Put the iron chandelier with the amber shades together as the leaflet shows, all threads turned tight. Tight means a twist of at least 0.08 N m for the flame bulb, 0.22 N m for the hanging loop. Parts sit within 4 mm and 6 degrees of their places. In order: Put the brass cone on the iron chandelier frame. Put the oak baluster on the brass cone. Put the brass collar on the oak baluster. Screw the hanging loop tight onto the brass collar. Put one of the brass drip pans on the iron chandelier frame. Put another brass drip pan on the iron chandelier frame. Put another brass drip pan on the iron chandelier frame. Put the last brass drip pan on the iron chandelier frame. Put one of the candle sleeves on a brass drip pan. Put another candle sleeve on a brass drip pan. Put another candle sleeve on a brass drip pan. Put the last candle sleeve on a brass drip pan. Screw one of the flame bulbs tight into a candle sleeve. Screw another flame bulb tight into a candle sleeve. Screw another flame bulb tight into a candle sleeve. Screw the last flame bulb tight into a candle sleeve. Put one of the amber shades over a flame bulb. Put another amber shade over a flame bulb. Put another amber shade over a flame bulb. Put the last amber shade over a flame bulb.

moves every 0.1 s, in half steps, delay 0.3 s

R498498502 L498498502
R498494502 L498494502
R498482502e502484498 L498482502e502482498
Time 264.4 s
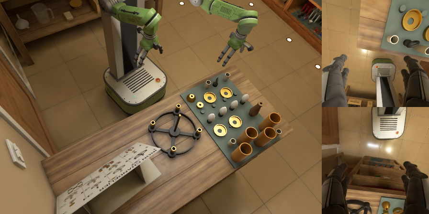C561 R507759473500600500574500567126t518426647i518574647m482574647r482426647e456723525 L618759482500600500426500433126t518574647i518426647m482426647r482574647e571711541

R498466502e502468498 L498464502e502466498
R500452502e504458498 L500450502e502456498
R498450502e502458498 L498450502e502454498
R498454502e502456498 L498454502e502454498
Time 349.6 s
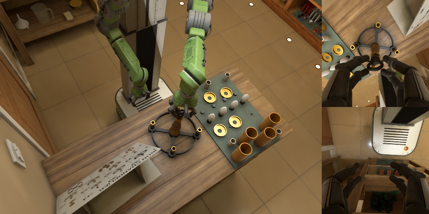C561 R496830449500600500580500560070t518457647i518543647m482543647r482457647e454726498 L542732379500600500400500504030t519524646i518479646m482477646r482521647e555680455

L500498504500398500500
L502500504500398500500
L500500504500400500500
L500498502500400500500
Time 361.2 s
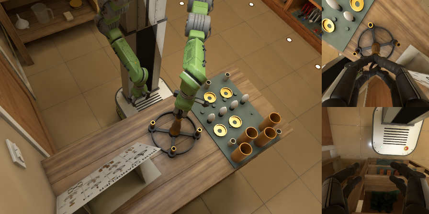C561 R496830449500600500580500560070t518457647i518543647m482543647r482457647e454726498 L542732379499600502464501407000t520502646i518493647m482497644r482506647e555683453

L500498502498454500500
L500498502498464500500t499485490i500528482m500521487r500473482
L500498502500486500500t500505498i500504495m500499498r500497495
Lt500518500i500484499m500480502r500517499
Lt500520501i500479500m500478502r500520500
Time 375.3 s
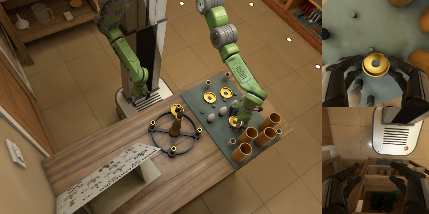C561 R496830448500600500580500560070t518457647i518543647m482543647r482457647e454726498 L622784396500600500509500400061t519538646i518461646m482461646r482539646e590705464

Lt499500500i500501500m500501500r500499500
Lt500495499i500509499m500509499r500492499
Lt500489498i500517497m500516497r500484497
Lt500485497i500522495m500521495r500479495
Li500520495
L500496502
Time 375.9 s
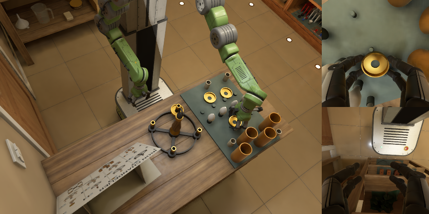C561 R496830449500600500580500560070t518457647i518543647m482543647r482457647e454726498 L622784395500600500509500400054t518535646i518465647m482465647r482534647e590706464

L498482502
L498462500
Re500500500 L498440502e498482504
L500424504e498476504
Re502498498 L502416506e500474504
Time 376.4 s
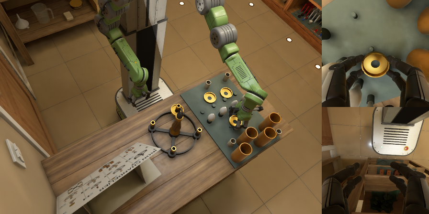C561 R496830449500600500580500560070t518457647i518543647m482543647r482457647e454726498 L622782395500600500509500400050t519533646i518467646m482467646r482533646e590706465

Re502502498 L502420508e502474504
L504438514
L506456518
L506478514
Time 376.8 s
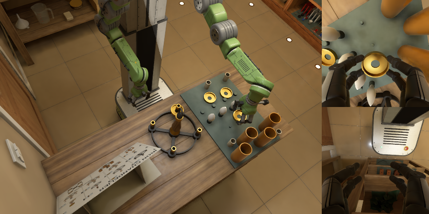C561 R496830449500600500580500560070t518457647i518543647m482543647r482457647e454726498 L622766396500600499509499400050t519533646i518467646m482467646r482533646e589702466

L502492506
hold
hold
hold
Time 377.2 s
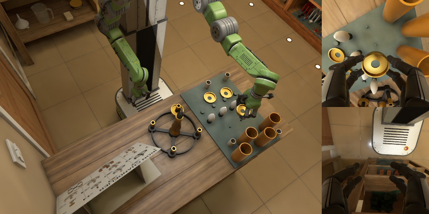C561 R496830449500600500580500560070t518457647i518543647m482543647r482457647e454726498 L623759398500600499509499400050t519533646i518467646m482467646r482533646e589699468

hold
B500496500
B500489500
B500481500
B500473500
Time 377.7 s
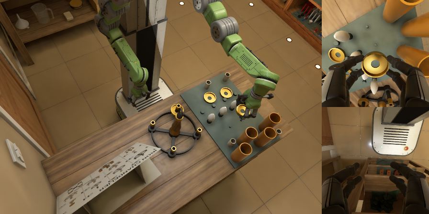C561 R496830449500600500580500560070t518457647i518543647m482543647r482457647e454726498 L623759398500600500509500400050t519533646i518467646m482467646r482533646e589699468

B500465500
B500459499
B500453499
B500448500
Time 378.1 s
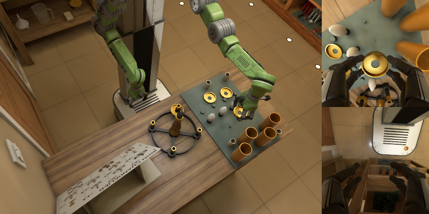C561 R491830445499600499580501560070t518457647i518543647m482543647r482457647e448726494 L618759395500600500509500400050t519533646i518467646m482467646r482533646e583699464

B500444500
B500441500
B500439499
B500437499
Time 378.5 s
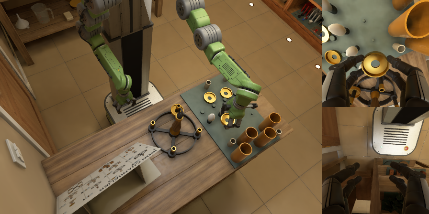C561 R473830434500600500580501560070t518457647i518543647m482543647r482457647e431726484 L600759384500600500509500400050t519533646i518467646m482467646r482533646e566699453

B500436499
B500437500
B500439500
B500442500
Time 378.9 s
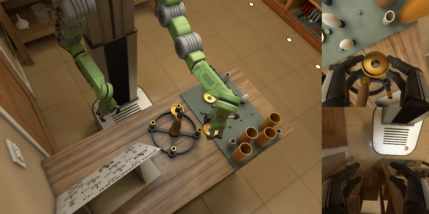C561 R451830420500600500580501560070t518457647i518543647m482543647r482457647e408726470 L578759370500600500508500400050t519533646i518467646m482467646r482533646e544699439

B500446500
B500450500
B500455499
B500462499
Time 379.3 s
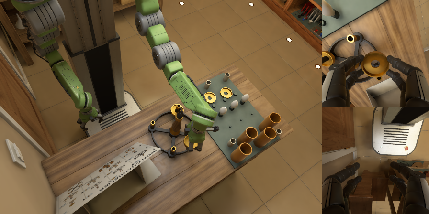C561 R428830406500600500580500560070t518457647i518543647m482543647r482457647e386726456 L554759355500600500508500400050t519533646i518467646m482467646r482533646e521699425

B500469500
B500476500
B500483500
B500492500
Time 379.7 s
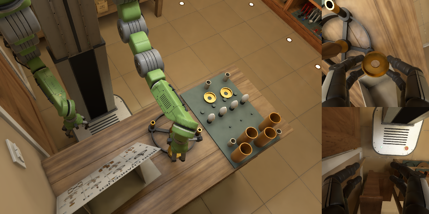C561 R411830395500600500580500560070t518457647i518543647m482543647r482457647e369726445 L538759344500600500508500400050t519533646i518467646m482467646r482533646e505699415

hold
hold
L510500518500496500500
L519502530500490500500
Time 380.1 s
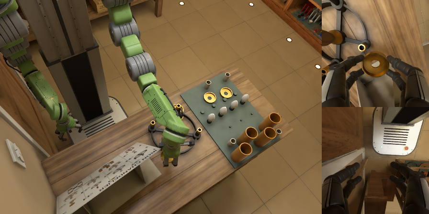C561 R405830391500600500580500560070t518457647i518543647m482543647r482457647e363726441 L531759340500600500508500400050t519533646i518467646m482467646r482533646e498699411

L525506543500486500500
L529510549500484500500
L523520539500486500500
L515526522500492500500
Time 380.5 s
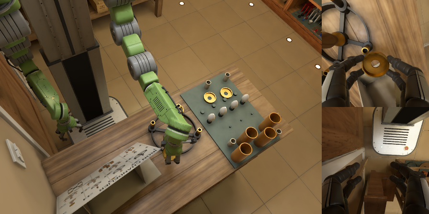C561 R405830392500600500580501560070t518457647i518543647m482543647r482457647e363726441 L534759344500600500512500401050t519533646i518467646m482467646r482533646e499700413

L506520510
hold
hold
hold
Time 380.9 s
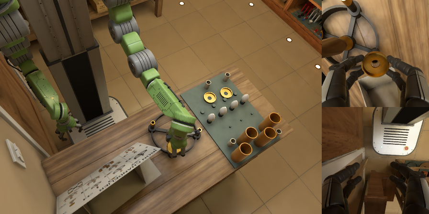C561 R405830392500600500580500560070t518457647i518543647m482543647r482457647e363726441 L539763351500600500521500402050t519533646i518467646m482467646r482533646e500704418

hold
hold
hold
L498498502
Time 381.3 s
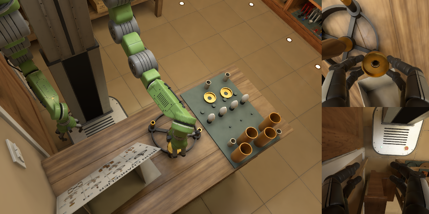C561 R405830391500600500580500560070t518457647i518543647m482543647r482457647e363726441 L539764352500600500521500402050t519533646i518467646m482467646r482533646e500704418

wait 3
L498500500
L496504500
L496508500
L498510500
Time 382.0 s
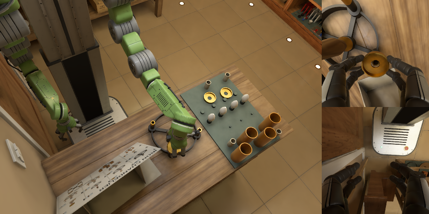C561 R405830392500600500580500560070t518457647i518543647m482543647r482457647e363726441 L539764352500600500521500402050t519533646i518467646m482467646r482533646e500704418

L500510500
L500510502
L498498502
hold
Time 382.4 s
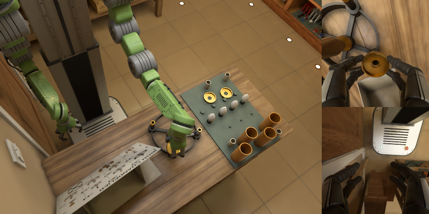C561 R405830392500600500580500560070t518457647i518543647m482543647r482457647e363726441 L538766351500600500521500402050t519533646i518467646m482467646r482533646e500705418

hold
hold
hold
hold
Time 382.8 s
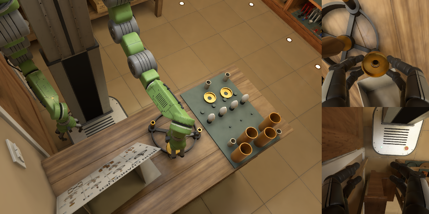C561 R405830392500600500580500560070t518457647i518543647m482543647r482457647e363726441 L538766351500600500521500402050t519533646i518467646m482467646r482533646e499705418

hold
L500500502
L500502502498500500500
L500504502
L500508502
L500512502
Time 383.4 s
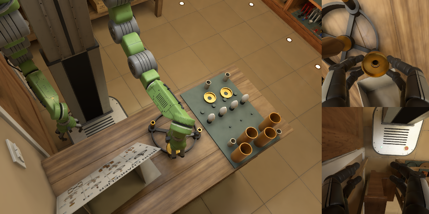C561 R405830392500600500580500560070t518457647i518543647m482543647r482457647e363726441 L538766351500600500521500402050t519533646i518467646m482467646r482533646e499705418

L500498502
hold
hold
hold
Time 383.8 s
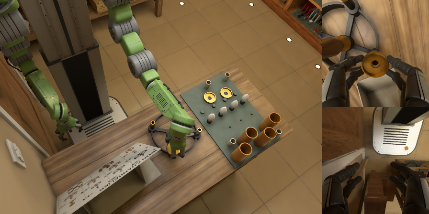C561 R405830392500600500580500560070t518457647i518543647m482543647r482457647e363726441 L538766351500600499521499402050t519533646i518467646m482467646r482533646e500705418

hold
hold
hold
hold
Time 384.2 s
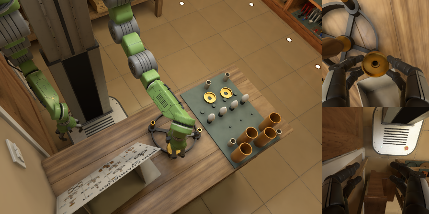C561 R405830391500600500580500560070t518457647i518543647m482543647r482457647e363726441 L539766351500600499521499402050t519533646i518467646m482467646r482533646e500705418

L498496502
hold
L498500504
L500506502
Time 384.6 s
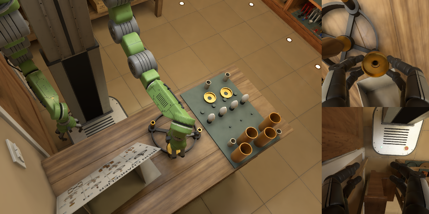C561 R405830392500600500580500560070t518457647i518543647m482543647r482457647e363726441 L539766351500600499521499402050t519533646i518467646m482467646r482533646e499705418

L500508502
L498498502
hold
hold
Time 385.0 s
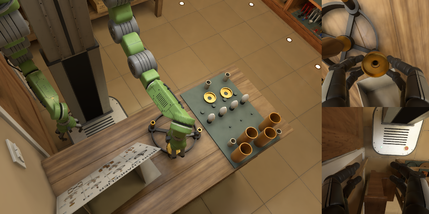C561 R405830392500600500580500560070t518457647i518543647m482543647r482457647e363726441 L538766351500600499521499402050t519533646i518467646m482467646r482533646e499705418

hold
hold
hold
L498494502
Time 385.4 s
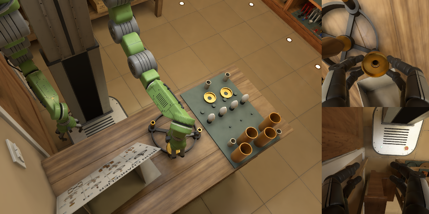C561 R405830391500600500580500560070t518457647i518543647m482543647r482457647e363726441 L538766351500600499521499402050t519533646i518467646m482467646r482533646e499705418

L498488502
hold
hold
hold
hold
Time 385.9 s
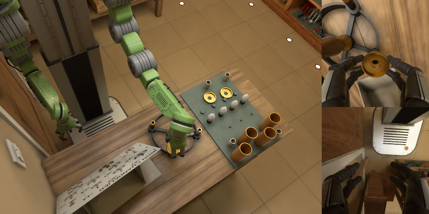C561 R405830392500600500580500560070t518457647i518543647m482543647r482457647e363726441 L538765351500600499521499402050t519533646i518467646m482467646r482533646e499705419

hold
hold
L500498502
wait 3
L500500502
L502504502
L502508502
L500510502
L500508502500500500500
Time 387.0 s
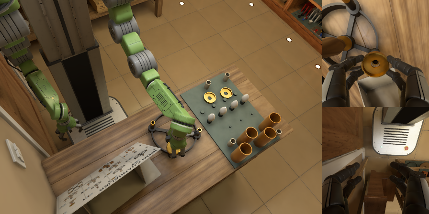C561 R405830392500600500580500560070t518457647i518543647m482543647r482457647e363726441 L538765351500600499521499402050t519533646i518467646m482467646r482533646e499705418

L498508502
L498506502
hold
hold
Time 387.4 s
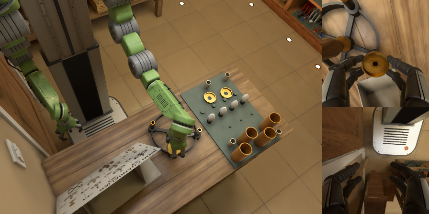C561 R405830392500600500580500560070t518457647i518543647m482543647r482457647e363726441 L539767351500600499521499402050t519533646i518467646m482467646r482533646e500706418

L500518502t500483495i500524494m500524494r500476493
L500538502t500473491i500537487m500537487r500463486
L498546502t500470489i500541484m500540484r500459483
L498542502i500541483m500541483
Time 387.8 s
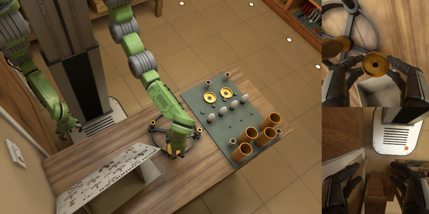C561 R405830392500600500580500560070t518457647i518543647m482543647r482457647e363726441 L539768351500600499521499402050t519533646i518467646m482467646r482533646e500706418

L498534502
L500524502t499478493i500532489m500532489r500468489
L500512502t500492498i500512498m500511498r500489498
Lt500501500i500499500m500499500r500501500
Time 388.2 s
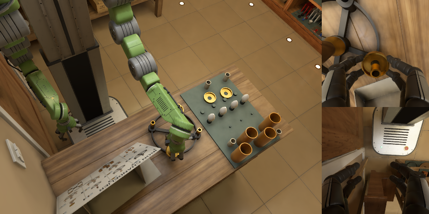C561 R405830392500600500580500560070t518457647i518543647m482543647r482457647e363726441 L539777351500600500521500402049t519532646i518467646m482468646r482532646e500709418

Lt500501500i500499500m500499500r500501500
Lt500501500i500499500m500499500r500501500
Lt500502500i500498500m500498500r500501500
Lt500504500i500496500m500495500r500505500
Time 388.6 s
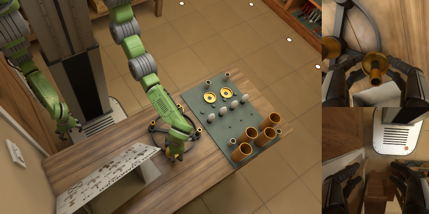C561 R405830392500600500580500560070t518457647i518543647m482543647r482457647e363726441 L539780351500600499521499402050t519533646i518466646m482467646r482533646e500710418

Lt499505500i500495500m500495500r500505500
Li500497500m500497500
hold
hold
hold
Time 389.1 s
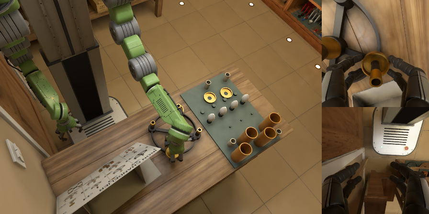C561 R405830392500600500580500560070t518457647i518543647m482543647r482457647e363726441 L539781351500600499521499402059t519537646i518462646m482463646r482537646e500710418

L500476500t500500501
L506450500500498500500t500501501i500499501m500498501r500501501
L526428499500492500500m500498500
L550422501502484500500t500501500i500499500r500501500
L572430506502474500500
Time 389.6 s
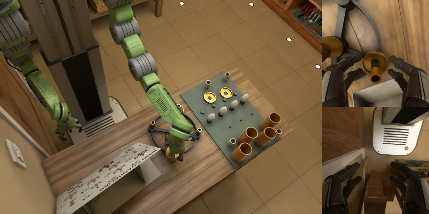C561 R405830392500600500580500560070t518457647i518543647m482543647r482457647e363726441 L539777351500600499521499402063t519540646i518460646m482461646r482540646e500709418

L586446518500468502500
L591462532500464502500
L587472542500462500500
L579480552500462500500
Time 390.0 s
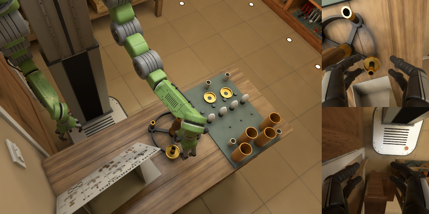C561 R405830392500600500580500560070t518457647i518543647m482543647r482457647e363726441 L551762352500600500535499406066t519541647i518459646m482459646r482541647e505702416

L574482560500462498500
L568486568502462498500
L564488572502462500500
L558490577500462500500
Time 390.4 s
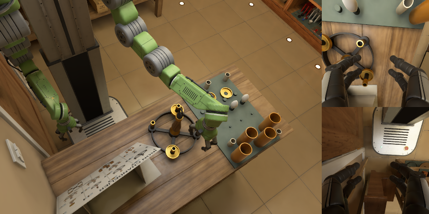C561 R405830392500600500580500560070t518457647i518543647m482543647r482457647e363726441 L570757361499600499560500420066t519541647i518459646m482459646r482541646e516697417

L552494581500462500500
L546496585502464500500
L540496587502464498500
L532500589500462498500
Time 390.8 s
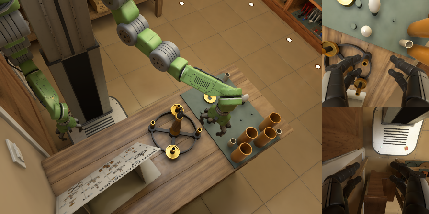C561 R405830392500600500580500560070t518457647i518543647m482543647r482457647e363726441 L583755377499600499580500440066t519541647i518459646m482459646r482541646e522697424

L524504591500462500500
L516508594502462500500
L510516596502462500500
L504526596500464500500
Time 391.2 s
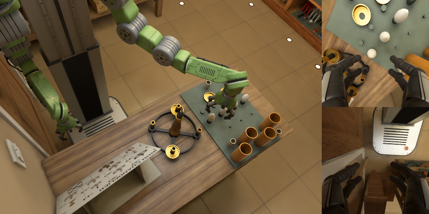C561 R405830392500600500580500560070t518457647i518543647m482543647r482457647e363726441 L592755396500600499594500465066t519541647i518459646m482459646r482541646e524700433

L498540594500464500500
L492556584502468500500
L488568572502474500500
L489566546502486500500
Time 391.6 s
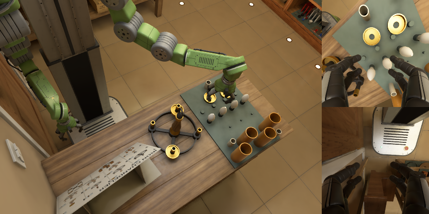C561 R405830392500600500580500560070t518457647i518543647m482543647r482457647e363726441 L594759414500600499599500489066t519541647i518459646m482459646r482541646e522705443

L493554524
L496528508500500500500
hold
hold
